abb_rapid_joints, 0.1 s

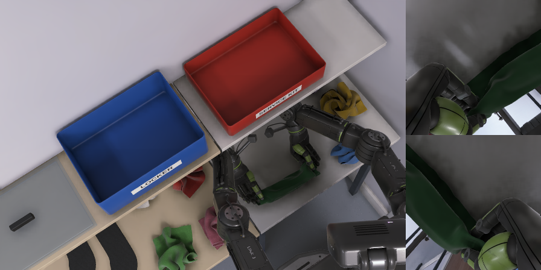R joints 57 21 -61 52 80 -116 25, 401 -176 53, -98 0 -21, 21 14 -97, 0, tips 16 35 123, 22 49 125, 3 44 124, -12 47 121, -28 49 109. L joints 72 -5 -107 24 121 -102 23, 415 23 53, -98 0 -20, -20 14 97, 0, tips 17 -34 123, 22 -49 125, 3 -45 125, -13 -47 122, -28 -49 109. Torso joints 427. Base. Camera -11 321 1932, 36 -13 -92, -55 -83 -10
T_ROB_R: MoveAbsJ [56.5,20.7,-61.0,52.0,80.0,-116.3,25.1], vmax, fine, tool0;
T_ROB_R: g_MoveTo 0.0;
T_ROB_R: Set_thumb [16.5,34.7,122.9];
T_ROB_R: Set_index [21.8,49.4,125.4];
T_ROB_R: Set_middle [3.4,44.2,123.7];
T_ROB_R: Set_ring [-12.5,46.7,121.4];
T_ROB_R: Set_little [-27.9,49.1,109.1];
T_ROB_L: MoveAbsJ [72.3,-4.9,-107.3,24.1,121.4,-101.7,23.4], vmax, fine, tool0;
T_ROB_L: g_MoveTo 0.0;
T_ROB_L: Set_thumb [16.5,-33.8,123.3];
T_ROB_L: Set_index [21.5,-48.9,125.2];
T_ROB_L: Set_middle [2.7,-45.3,124.6];
T_ROB_L: Set_ring [-12.7,-47.3,122.0];
T_ROB_L: Set_little [-28.0,-49.1,109.3];
Set_torso [426.9];
Set_base [0.0,0.0,0.0];

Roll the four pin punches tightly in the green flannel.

T_ROB_R: MoveAbsJ [56.5,20.8,-61.0,52.0,80.0,-116.3,25.0], vmax, fine, tool0;
T_ROB_R: Set_thumb [19.0,65.7,108.1];
T_ROB_R: Set_index [19.0,28.8,115.2];
T_ROB_R: Set_middle [5.3,36.8,119.3];
T_ROB_R: Set_ring [-12.5,47.2,121.1];
T_ROB_R: Set_little [-27.8,49.1,109.1];
T_ROB_L: MoveAbsJ [72.3,-4.8,-107.2,24.2,121.4,-101.8,23.3], vmax, fine, tool0;
T_ROB_L: Set_thumb [19.2,-66.7,107.5];
T_ROB_L: Set_index [18.4,-28.3,114.4];
T_ROB_L: Set_middle [5.5,-36.4,119.2];
T_ROB_L: Set_little [-27.9,-49.0,109.3];
